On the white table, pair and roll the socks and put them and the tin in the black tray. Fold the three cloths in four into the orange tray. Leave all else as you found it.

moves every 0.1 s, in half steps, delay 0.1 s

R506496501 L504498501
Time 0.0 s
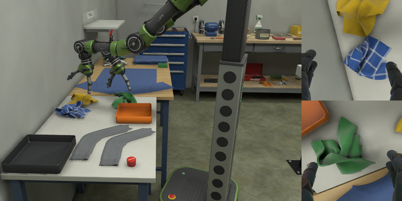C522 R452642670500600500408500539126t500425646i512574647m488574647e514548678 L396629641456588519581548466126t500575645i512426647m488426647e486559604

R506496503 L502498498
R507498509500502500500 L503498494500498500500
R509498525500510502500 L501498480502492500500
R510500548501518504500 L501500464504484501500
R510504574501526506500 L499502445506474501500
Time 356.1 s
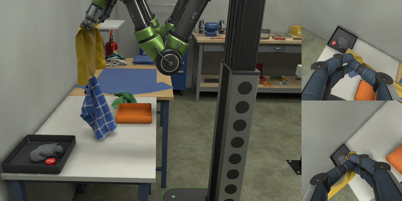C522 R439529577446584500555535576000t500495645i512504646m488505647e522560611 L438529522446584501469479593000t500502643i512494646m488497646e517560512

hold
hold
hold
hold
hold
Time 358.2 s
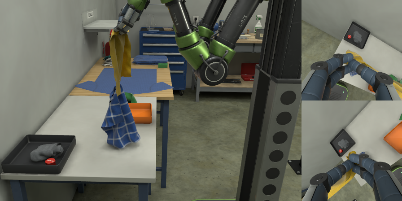C522 R476529546445584501555535576000t500495645i512504646m488505647e557561582 L475529491446584501468479592000t500502643i512494646m488497646e552561483

B465528500
B474521500
R498500506 B483513500
B493506500
hold
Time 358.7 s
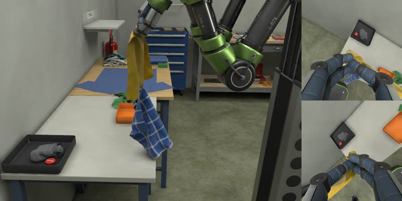C522 R492529533445584501555535576000t500495645i512504646m488505647e573561569 L491529478445584501468478592000t500502643i512494646m488497646e568560470

hold
hold
hold
hold
hold
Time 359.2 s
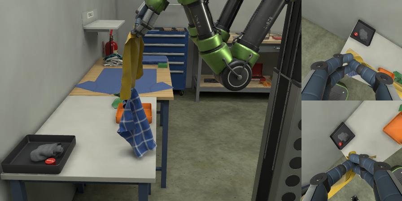C522 R490529535446584501555535576000t500495645i512504646m488505647e574561568 L489529479446584501468479592000t500502643i512494646m488497646e569561469

hold
hold
hold
hold
hold
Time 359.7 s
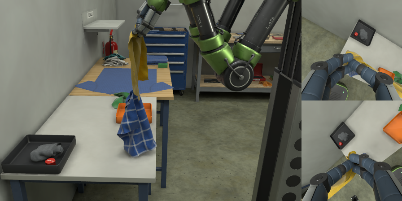C522 R490529534446584501555535576000t500495645i512504646m488505647e574560568 L489529479446584501468479592000t500502643i512494646m488497646e569561469

hold
hold
hold
hold
hold
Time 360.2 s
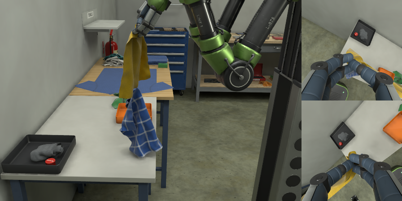C522 R491529534445584501555535576000t500495645i512504646m488505647e574560568 L490529479446584501468479592000t500502643i512494646m488497646e569561469

hold
hold
hold
hold
hold
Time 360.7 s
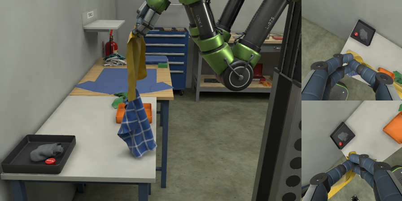C522 R490529534446584501555535576000t500495645i512504646m488505647e574560568 L489529479446584501468479592000t500502643i512494646m488497646e569561469

hold
hold
hold
hold
hold
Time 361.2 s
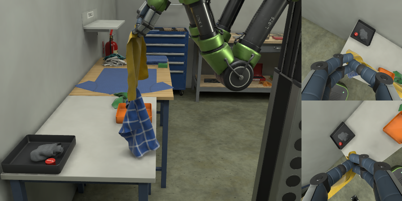C522 R490529534446584501555535576000t500495645i512504646m488505647e574560568 L489529479446584501468479592000t500502643i512494646m488497646e569561469

hold
hold
hold
hold
hold
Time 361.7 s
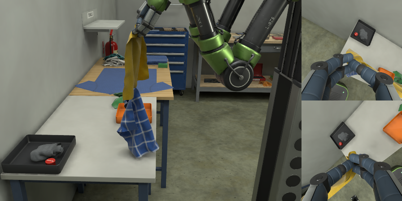C522 R490529534446584501555535576000t500495645i512504646m488505647e574560568 L489529479446584501468479592000t500502643i512494646m488497646e569561469

hold
hold
hold
hold
hold
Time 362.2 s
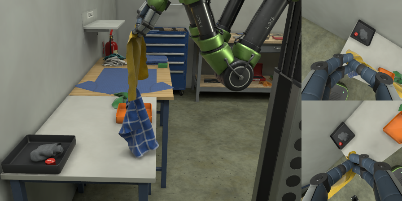C522 R490529534446584501555535576000t500495645i512504646m488505647e574560568 L489529479446584501468479592000t500502643i512494646m488497646e569561469

hold
R502500504 L502500504
R500500508 L500500508
R496504520 L498504520500502500500
R495508534 L495506534498502500500
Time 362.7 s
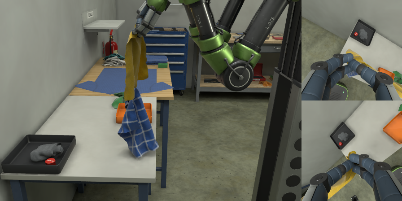C522 R490529535446584501555535576000t500495645i512504646m488505647e574561568 L489530480446584501468479593000t500502643i512494646m488497646e569561469

R491512548500500498500 L491512546498504498500
R489514556 L487514556496504498500
R487516562 L487516560496504498500
R487518562500500498500 L487518562496506500500
R487524558 L489524556498506500500
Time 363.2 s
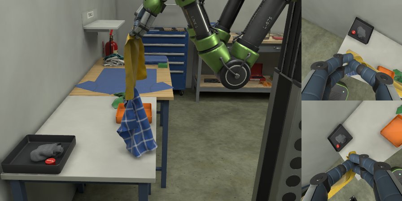C522 R487533546447585501556535576000t500495645i512504646m488505647e575562574 L486533491447585500471482594000t500502643i512494646m488497646e569561475

R489530550500500498500 L489532550496508498500
R491542542500502496500 L491542540496510496500
R493548534500502496500 L493548536494512496500
R493554532500502496500 L493554530494512496500
R493556530500502496500 L493556530494512496500
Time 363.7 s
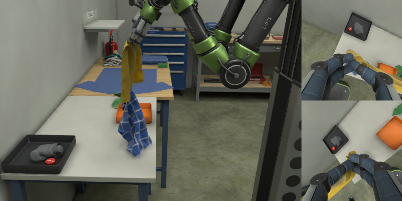C522 R484541555449586501557533575000t500495645i512504646m488505647e578564578 L484541500449586501477485596000t500502643i512495646m488497646e571562478

R493558528500502496500 L492558526494512496500
R492558524498502494500 L494558524494512494500
R494560520 L494560520494510494500
R494562518500502494500 L494560516494510494500
R496562514500502494500 L496562514494510496500
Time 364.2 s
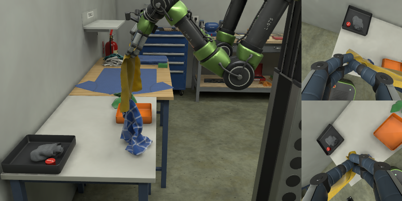C522 R482554560452588501559532574000t500495645i512504646m488505647e584566582 L482554505452588501484491598000t500503643i512495646m488497646e575563479

R496562512500502494500 L496562512494512496500
R498562510 L498564510494512494500
R496564510498500496500 L496562510496510494500
R496564512498500494500 L496564512496510494500
R494562512498502494500 L494562512496510496500
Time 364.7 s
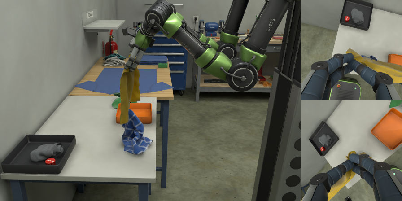C522 R481567563456590501561530574000t500495645i512504646m488505647e590567583 L480567508456590501492495600000t500502643i512495646m488497646e578564479

R490562514 L490562514494510496500
R488560516500504496500 L486560516496510496500
R486560518 L486560518496510496500
R484558520498504496500 L484558518496510496500
R484558518 L484558518496510498500
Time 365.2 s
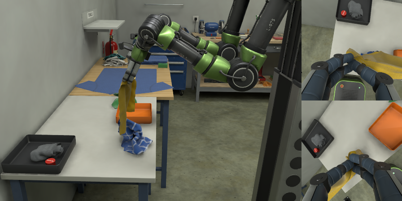C522 R478581566459591501563528572000t500495645i512504646m488505647e592568584 L477581511459591501499499600000t500502643i512495646m488497646e579565480

R482558518498504498500 L484558518496510498500
R484558518500504498500 L484558518496510498500
R484558518500504498500 L484556518496510496500
R486552516498502498500 L486550516496508498500
R488544514498502498500 L488544514496508498500
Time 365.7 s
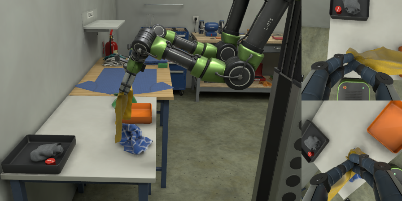C522 R474595570461592501566527570000t500495645i512504646m488505647e592568585 L473595515462592501507502600000t500502643i512495646m488497647e576563481

R492530512 L492530510
R496518506 L498518506
R500506502 L500506502500502500500
hold
L502498500
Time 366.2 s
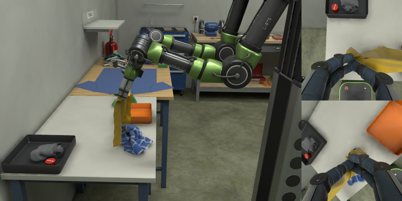C522 R473599572462592500566527570000t500495645i512504646m488505647e591567585 L472599517462593500510503599000t500502643i512495646m488497647e575563482

hold
R502498500500500498500
hold
hold
hold
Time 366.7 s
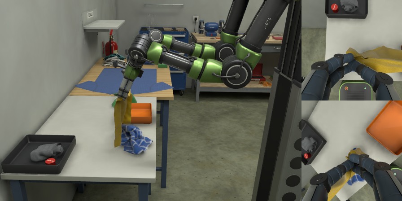C522 R473599572463593501567526570000t500495645i512504646m488505647e591567585 L472599517462593501510503599000t500502643i512495646m488497647e575563482

hold
hold
R502498498 L502498498
L502498496
R502498498
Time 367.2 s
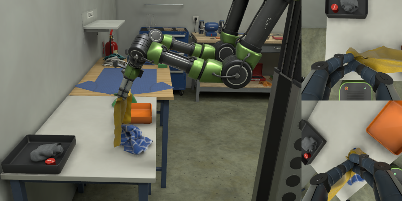C522 R473599572463593501567526570000t500495645i512504646m488505647e591567585 L472599517462593501510503599000t500502643i512495646m488497647e575563482

R502498498
hold
hold
hold
hold
hold
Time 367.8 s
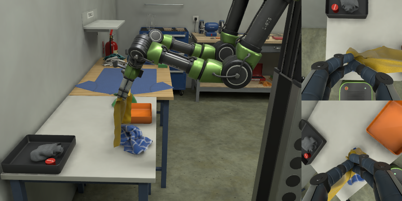C522 R473599572463593501567526570000t500495645i512504646m488505647e591567585 L472599516462593501510503599000t500502643i512495646m488497647e575563481

hold
R506498498 L506500500 B501500500
R508498498 L508500498 B502499500
R510498496 L510500498 B504499500
R512500496 L512498496 B505498500
R516500496 L516498496 B506498500
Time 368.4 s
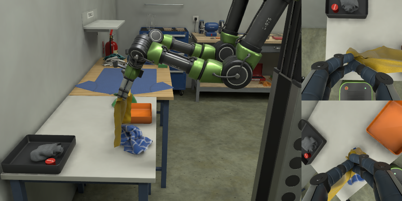C522 R473599572463593501567527570000t500495645i512504646m488505647e590568585 L472599516462593501510503599000t500502643i512495646m488497647e574563482

R520500496 L520500494 B507498500
R524498494 L524498494 B509498500
R526498492 L526498492 B510497500
R528498491 L528500491 B510496500
R530498491 L530500491 B511496500
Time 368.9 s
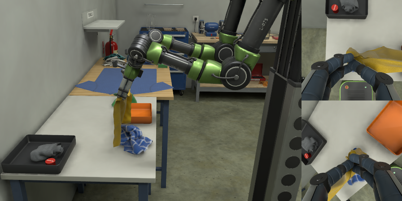C522 R472599572463593501567526570000t500495645i512504646m488505647e590568586 L471599516462593501510503599000t500502643i512495646m488497647e574565482

R532498491 L532498491 B513496500
R534500489 L534498489 B514496500
R534500487 L536500487 B514496500
R538500487 L538500487 B514496500
R542498487 L540498485 B515495500
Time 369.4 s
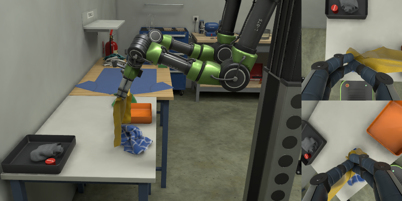C522 R472599572463593501567526570000t500495645i512504646m488505647e589569589 L471599517462593501510503599000t500502643i512495646m488497647e573566483

R542498487 L542498485 B516495500
R542498487 L542498487 B516495500
R542500487 L542500487 B516495500
R542500485 L542500487 B516495500
R544498485 L544500485 B516495500
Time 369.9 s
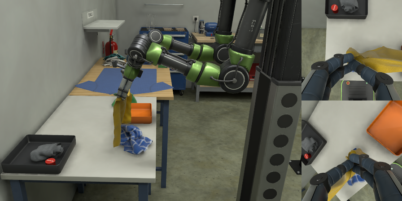C522 R472599572463593501567526570000t500495645i512504646m488505647e589569592 L471599517462593501510503599000t500502643i512495646m488497647e573568484

R544498485 L544498485 B516495500
R544498487 L544498485 B517495500
R542498487 L542498487 B516495500
R540500487 L540500487 B516495501
R540500487 L540500487 B515495501
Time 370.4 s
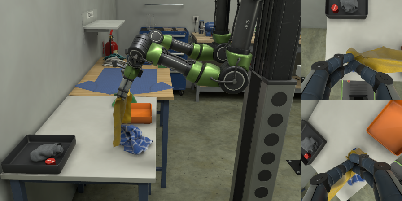C522 R472599572463593501567527570000t500495645i512504646m488505647e589569596 L471599517462592501510503599000t500502643i512495646m488497647e573569485

R540498487 L540498487 B515495500
R538498489 L538498489 B514495500
R536498489 L536498489 B513496500
R534500489 L532500489 B512496500
R532500489 L532500489 B511497500
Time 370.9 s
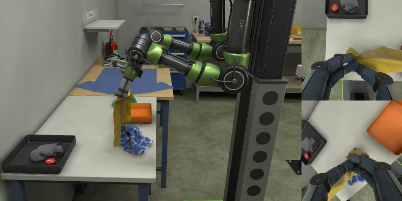C522 R472599572463593501567526570000t500495645i512504646m488505647e588568600 L471599517462593501510503599000t500502643i512495646m488497647e573569486

R530498489 L530498489 B511497500
R526500492 L526498492 B510497500
R522498494 L524500492 B508497500
R520498494 L520500496 B507498500
R520498496 L520500496 B506498500
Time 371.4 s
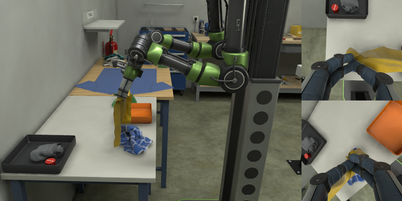C522 R472599572463593501567526570000t500495645i512504646m488505647e588567604 L471599516462593501509503599000t500502643i512495646m488497647e574569488

R516498496 L516498496 B505498500
R512500496 L512498496 B503499500
B502500500
R506500498
hold
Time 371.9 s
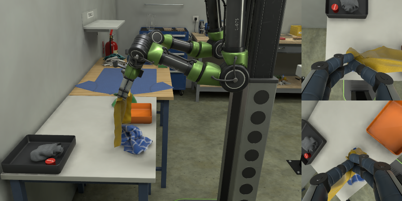C522 R473599572463593500567526570000t500495645i512504646m488505647e587566606 L472599516462593501510503599000t500502643i512495646m488497647e574569488

R504498500
hold
hold
hold
hold
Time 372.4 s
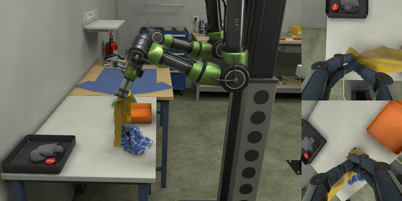C522 R473599572463593500567526570000t500495645i512504646m488505647e588566606 L472599516462593501510503599000t500502643i512495646m488497647e574569488

hold
hold
hold
hold
R500500500 L500500500
